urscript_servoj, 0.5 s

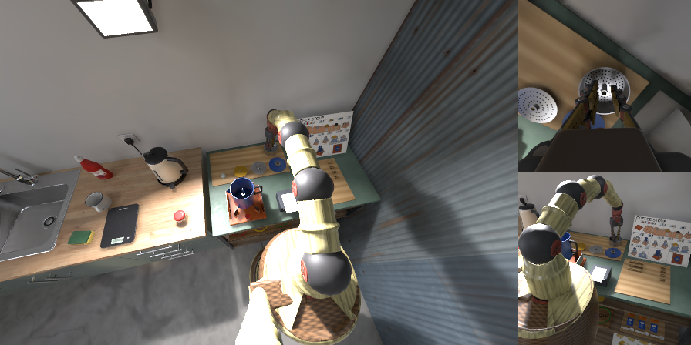R joints -1 68 19 41 0 52 -40, 824 12 908, 0 0 -100, 65 -76 0, 26. Torso joints 424. Base. Camera 51 185 1899, 49 -6 -87, -11 -99 0
servoj([-0.0139, 1.1899, 0.3231, 0.7127, 0.0009, 0.9094, -0.6980])
rq_move(204)
set_torso([0.424])
set_base([0.000, 0.000, 0.0000])

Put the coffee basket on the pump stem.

servoj([-0.0143, 1.2115, 0.3244, 0.7012, 0.0011, 0.8948, -0.6979])
